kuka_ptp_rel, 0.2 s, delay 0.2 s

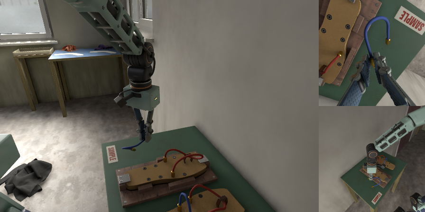R joints 5 45 50 105 -44 48 6, 448 275 865, 3 6 -100, -87 50 1, 11. Torso joints 329. Base. Camera 478 -281 1251, 3 90 -44, 100 -4 0

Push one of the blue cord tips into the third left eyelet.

PTP_REL {A1 -2.45, A2 1.07, A3 0.82, A4 -1.42, A5 -4.56, A6 6.17, A7 -12.73}
GRIP(0.0)
